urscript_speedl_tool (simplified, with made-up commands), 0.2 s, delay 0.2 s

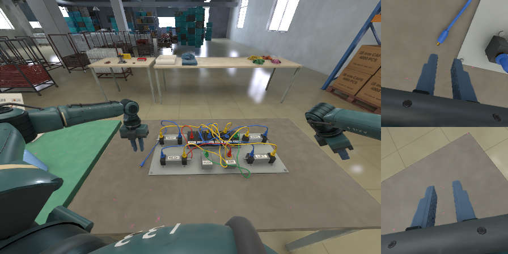R 577 382 313, 68 70 -22, -30 -1 -95, 24. L -251 470 413, 1 98 -20, 100 0 3, 21. Base. Head 19 39. Camera 585, 0 63 78, 100 0 0

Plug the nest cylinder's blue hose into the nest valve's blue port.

right: speedl(in_tool([0.000, 0.000, 0.000, 0.00, 0.00, 0.00]), a=5)
right: rq_move(199)
left: speedl(in_tool([0.008, -0.002, 0.034, -0.01, -0.07, -0.01]), a=5)
left: rq_move(206)
set_base([0.000, 0.000, 0.00])
set_head([0.00, 0.00])
